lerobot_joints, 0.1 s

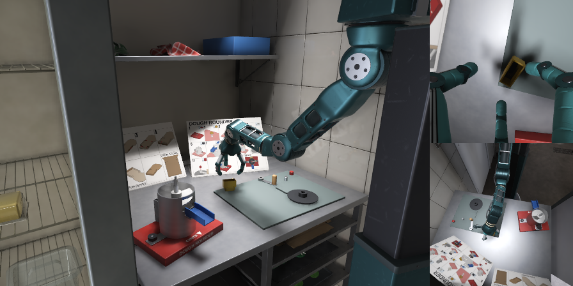R joints -19 36 62 -23 -52 -149, 659 156 107, 19 1 -98, -98 9 -19, 81, tips 0 -49 152, 43 25 152, -42 24 152. Torso joints 759. Base. Camera -501 546 601, 92 -26 -29, -27 -96 -1
{"j1.pos": -19.1, "j2.pos": 36.0, "j3.pos": 62.2, "j4.pos": -22.6, "j5.pos": -51.9, "j6.pos": -148.9, "grip.pos": 54, "thumb_x.pos": 0.0, "thumb_y.pos": -48.6, "thumb_z.pos": 152.3, "index_x.pos": 42.5, "index_y.pos": 24.5, "index_z.pos": 152.3, "middle_x.pos": -41.5, "middle_y.pos": 24.0, "middle_z.pos": 152.0, "t1.pos": 758.9, "forward.pos": 0.0, "left.pos": 0.0, "turn_left.pos": 0.0}

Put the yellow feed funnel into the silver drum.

{"j1.pos": -18.5, "j2.pos": 36.1, "j3.pos": 60.5, "j4.pos": -21.4, "j5.pos": -48.6, "j6.pos": -151.9, "grip.pos": 54, "thumb_x.pos": 0.0, "thumb_y.pos": -49.0, "thumb_z.pos": 152.1, "index_x.pos": 42.8, "index_y.pos": 24.5, "index_z.pos": 152.3, "middle_x.pos": -41.5, "middle_y.pos": 24.0, "middle_z.pos": 152.1, "t1.pos": 758.9, "forward.pos": -0.1, "left.pos": 0.0, "turn_left.pos": 0.0}
